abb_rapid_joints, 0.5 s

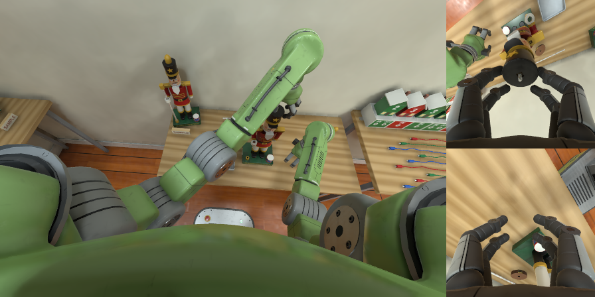R joints 20 -20 56 58 38 -115 -121, 437 -324 110, 0 0 -100, -76 65 0, 43, tips 18 -29 147, 18 30 147, -18 29 147, -18 -29 147. L joints -42 19 65 40 53 -144 -21, 505 -166 406, 21 -11 -97, 47 88 1, 52, tips 18 33 147, 18 -35 147, -18 -27 146, -18 26 146. Torso joints 786. Base. Camera 94 3 891, 43 4 -90, 8 -100 0
T_ROB_R: MoveAbsJ [19.6,-20.4,56.2,57.9,38.1,-114.6,-120.9], vmax, fine, tool0;
T_ROB_R: g_MoveTo 42.5;
T_ROB_R: Set_thumb [18.2,-28.9,146.9];
T_ROB_R: Set_index [18.4,29.6,146.8];
T_ROB_R: Set_middle [-18.4,29.2,146.5];
T_ROB_R: Set_ring [-18.4,-29.3,146.5];
T_ROB_L: MoveAbsJ [-42.2,19.2,64.7,40.3,53.4,-144.1,-20.8], vmax, fine, tool0;
T_ROB_L: g_MoveTo 52.0;
T_ROB_L: Set_thumb [18.3,33.0,146.7];
T_ROB_L: Set_index [18.4,-34.9,146.9];
T_ROB_L: Set_middle [-18.4,-26.5,145.6];
T_ROB_L: Set_ring [-18.4,26.2,145.6];
Set_torso [785.9];
Set_base [0.0,0.0,0.0];

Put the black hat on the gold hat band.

T_ROB_R: Set_index [18.4,29.0,147.0];
T_ROB_R: Set_middle [-18.4,29.1,146.6];
T_ROB_R: Set_ring [-18.4,-29.2,146.6];
T_ROB_L: MoveAbsJ [-42.2,19.2,64.4,40.3,53.1,-143.8,-21.1], vmax, fine, tool0;
T_ROB_L: g_MoveTo 36.0;
T_ROB_L: Set_thumb [18.3,23.4,145.7];
T_ROB_L: Set_index [18.4,-20.7,144.8];
T_ROB_L: Set_middle [-18.4,-20.0,144.4];
T_ROB_L: Set_ring [-18.4,19.7,144.4];
